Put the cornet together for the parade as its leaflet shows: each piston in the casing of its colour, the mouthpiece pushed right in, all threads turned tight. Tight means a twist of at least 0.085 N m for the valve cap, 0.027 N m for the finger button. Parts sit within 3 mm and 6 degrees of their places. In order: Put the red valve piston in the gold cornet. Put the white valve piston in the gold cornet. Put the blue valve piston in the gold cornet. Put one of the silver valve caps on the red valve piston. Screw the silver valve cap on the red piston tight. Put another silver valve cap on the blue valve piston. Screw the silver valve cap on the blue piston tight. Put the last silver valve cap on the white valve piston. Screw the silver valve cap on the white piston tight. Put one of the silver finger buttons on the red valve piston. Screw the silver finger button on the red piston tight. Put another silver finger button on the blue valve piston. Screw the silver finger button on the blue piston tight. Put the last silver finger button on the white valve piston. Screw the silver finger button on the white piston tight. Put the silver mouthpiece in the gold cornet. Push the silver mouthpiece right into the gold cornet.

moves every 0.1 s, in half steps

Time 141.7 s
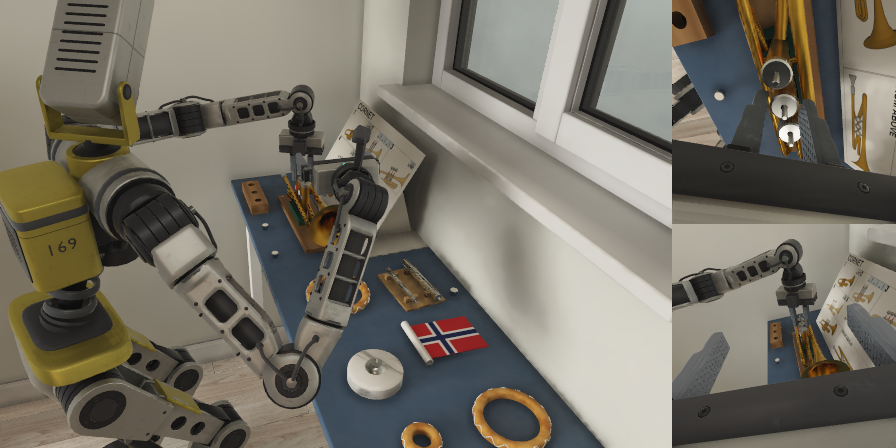C531 R498602487474507596597498526110e486653396 L480658572500600500599500488029e409616570

L500500500500500500470
hold
hold
hold
L500500500500504500500
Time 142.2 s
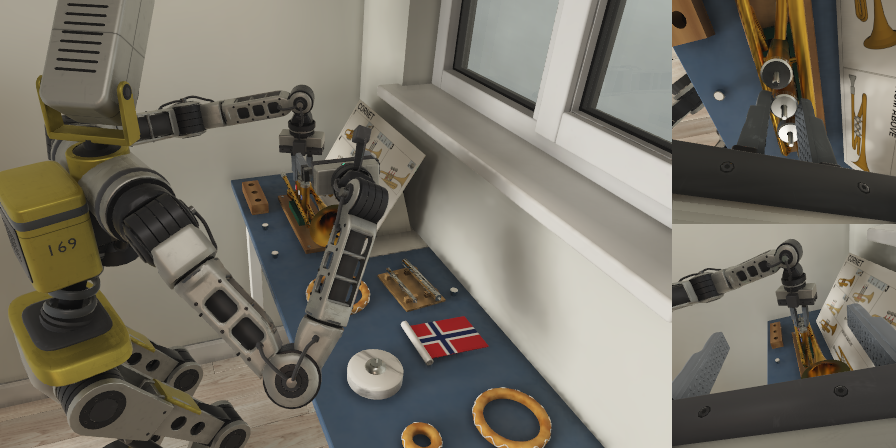C531 R498602487474507596597498526110e486653396 L480658572500600500599500488024e409616570

L500500500500526500500
L500500500500548500500
L500500500500538500500
hold
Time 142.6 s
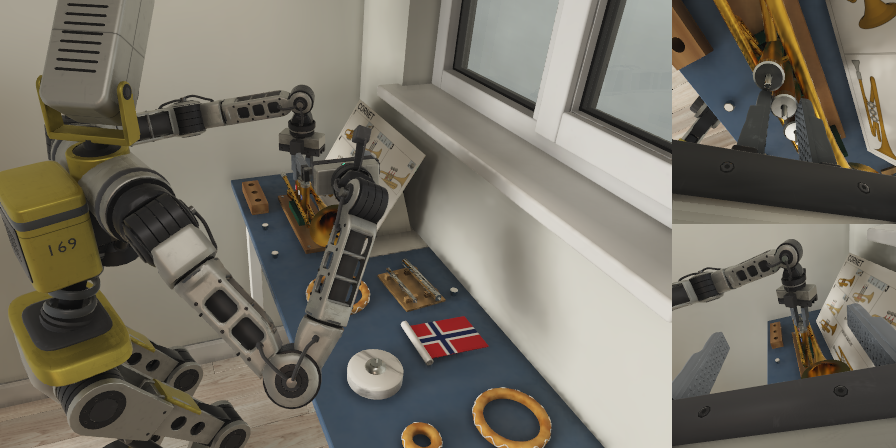C531 R498602487474507596597498526110e486653396 L480658572500600500594500466024e409616570

hold
L500500500500500500510
L500500500500500500506
hold
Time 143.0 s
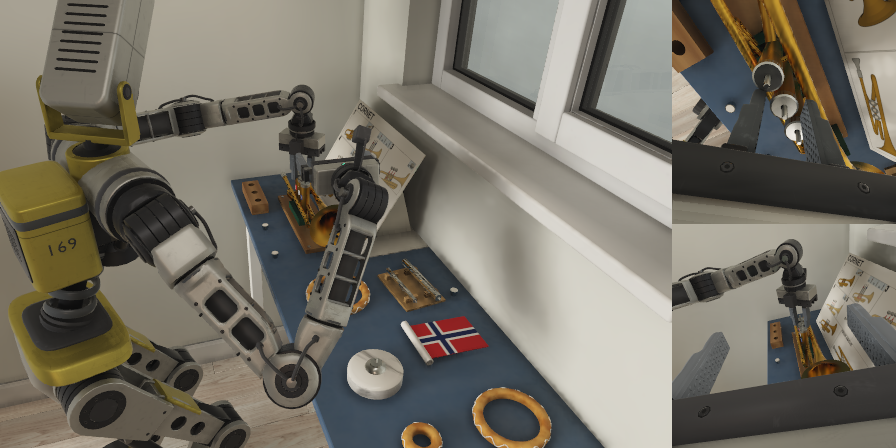C531 R498602487474507596597498526110e486653396 L480658572500600500594500465030e409616570

hold
hold
hold
L500500500500466500500
L500500500500430500500
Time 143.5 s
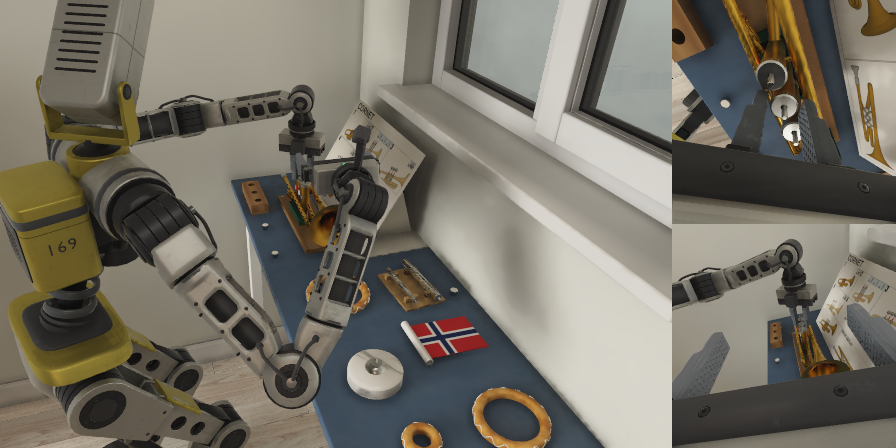C531 R498602487474507596597498526110e486653396 L480658572500600500597500474030e409616570

L500500500500418500500
L500500500500424500500
L500502500500452500500
hold
